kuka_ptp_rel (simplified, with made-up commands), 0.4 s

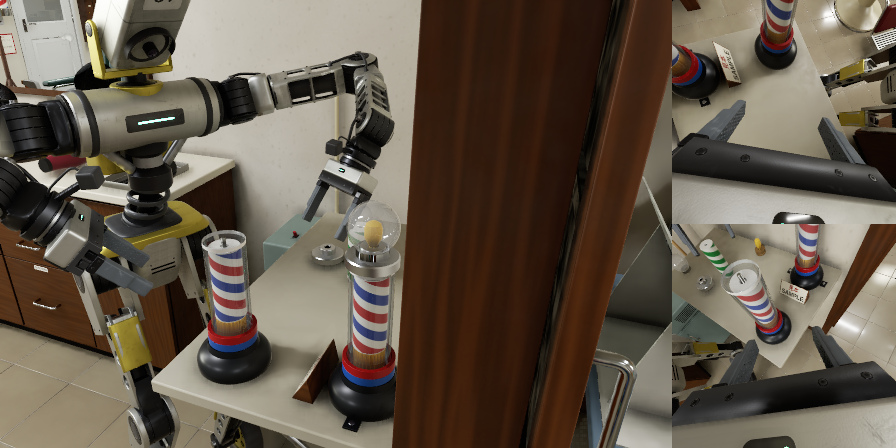R joints 112 70 -112 112 -56 49 -42, 446 -189 1037, 24 66 -71, 94 -34 1, 76. L joints 113 60 -121 106 -49 58 -67, 415 178 988, -5 -58 -81, -100 10 -1, 102. Torso joints 411. Base. Camera 1098 -396 1399, -68 60 -42, 66 75 0

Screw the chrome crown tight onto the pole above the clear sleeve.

R: PTP_REL {A1 -0.02, A2 0.02, A3 0.01, A4 -0.04, A5 0.04, A6 0.02, A7 -0.07}
L: PTP_REL {A1 12.19, A2 14.38, A3 -2.49, A4 8.17, A5 -13.53, A6 11.74, A7 17.30}
